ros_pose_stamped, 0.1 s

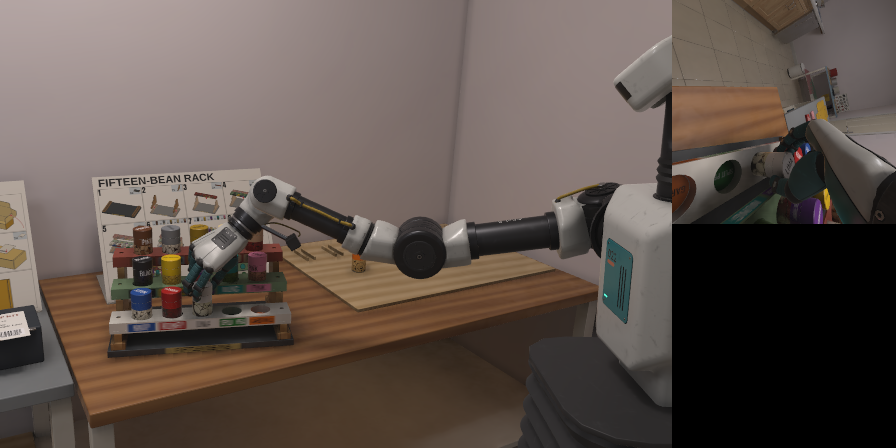R 764 -295 118, 39 -25 -88, 54 84 0, 32, tips 15 22 124, 23 69 125, 6 69 125, -10 42 56, -22 41 51. Base. Camera 542 892 612, -3 -96 -28, -100 2 4
pose: {position: {x: 0.7636, y: -0.2955, z: 0.1182}, orientation: {x: 0.274, y: 0.931, z: -0.068, w: 0.231}}
gripper: {position: 0.0318}
thumb: {thumb_x: 0.0149, thumb_y: 0.0220, thumb_z: 0.1242}
index: {index_x: 0.0234, index_y: 0.0686, index_z: 0.1251}
middle: {middle_x: 0.0061, middle_y: 0.0691, middle_z: 0.1252}
ring: {ring_x: -0.0104, ring_y: 0.0424, ring_z: 0.0561}
little: {little_x: -0.0219, little_y: 0.0414, little_z: 0.0508}
base: {forward: 0.0000, left: 0.0000, turn_left: 0.000}

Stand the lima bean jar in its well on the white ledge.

pose: {position: {x: 0.7634, y: -0.2960, z: 0.1131}, orientation: {x: 0.274, y: 0.931, z: -0.068, w: 0.231}}
gripper: {position: 0.0172}
thumb: {thumb_x: 0.0155, thumb_y: 0.0390, thumb_z: 0.1202}
index: {index_x: 0.0224, index_y: 0.0599, index_z: 0.1231}
middle: {middle_x: 0.0059, middle_y: 0.0602, middle_z: 0.1222}
ring: {ring_x: -0.0106, ring_y: 0.0426, ring_z: 0.0559}
little: {little_x: -0.0211, little_y: 0.0406, little_z: 0.0512}
